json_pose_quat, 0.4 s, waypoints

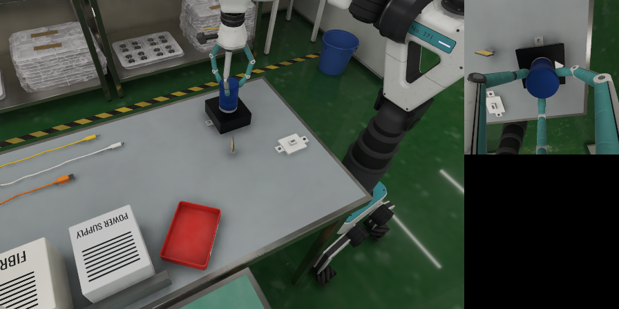R 452 -322 133, -1 0 -100, -71 -70 1, 50, tips 0 -30 198, 29 16 199, -27 16 199. Base. Camera 900 269 729, -40 -49 -78, -81 58 5
{"arm": {"position": [0.452, -0.322, 0.133], "rotation": [0.002, 0.923, -0.386, -0.003], "gripper": 0.050, "thumb": [0.000, -0.030, 0.198], "index": [0.029, 0.016, 0.199], "middle": [-0.027, 0.016, 0.199]}, "base": [0.000, 0.000, 0.000]}

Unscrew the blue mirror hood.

{"arm": {"position": [0.451, -0.323, 0.134], "rotation": [0.001, 0.933, -0.360, -0.003], "gripper": 0.036, "thumb": [0.000, 0.005, 0.185], "index": [-0.017, -0.010, 0.178], "middle": [0.019, -0.008, 0.178]}}
